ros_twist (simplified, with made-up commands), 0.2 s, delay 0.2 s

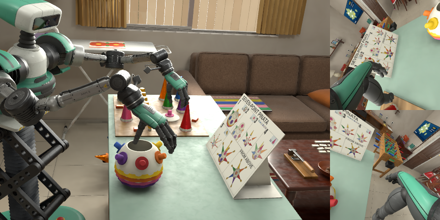R 704 -332 273, 1 0 -100, 100 3 1, 96, tips 15 -12 123, 21 106 124, 4 106 125, -13 107 122, -28 104 102. L 647 222 204, 9 14 -99, -91 42 -2, 54, tips 15 -12 124, 23 -82 126, 7 -81 126, -10 -40 66, -22 -39 60. Base. Camera 977 -1318 801, -22 90 -37, 96 27 7

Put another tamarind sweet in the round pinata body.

right_twist: {linear: {x: 0.000, y: 0.000, z: 0.000}, angular: {x: 0.00, y: 0.00, z: 0.00}}
right_gripper: {position: 0.096}
right_thumb: {thumb_x: 0.000, thumb_y: 0.000, thumb_z: 0.000}
right_index: {index_x: 0.000, index_y: 0.000, index_z: 0.000}
right_middle: {middle_x: 0.000, middle_y: 0.000, middle_z: 0.000}
right_ring: {ring_x: 0.000, ring_y: 0.000, ring_z: 0.000}
right_little: {little_x: 0.000, little_y: 0.000, little_z: 0.000}
left_twist: {linear: {x: 0.040, y: 0.262, z: -0.037}, angular: {x: 0.11, y: -0.07, z: 0.26}}
left_gripper: {position: 0.054}
left_thumb: {thumb_x: 0.000, thumb_y: 0.000, thumb_z: 0.000}
left_index: {index_x: 0.000, index_y: 0.000, index_z: 0.000}
left_middle: {middle_x: 0.000, middle_y: 0.000, middle_z: 0.000}
left_ring: {ring_x: 0.000, ring_y: 0.000, ring_z: 0.000}
left_little: {little_x: 0.000, little_y: 0.000, little_z: 0.000}
cmd_vel: {linear: {x: 0.000, y: 0.000}, angular: {z: 0.00}}
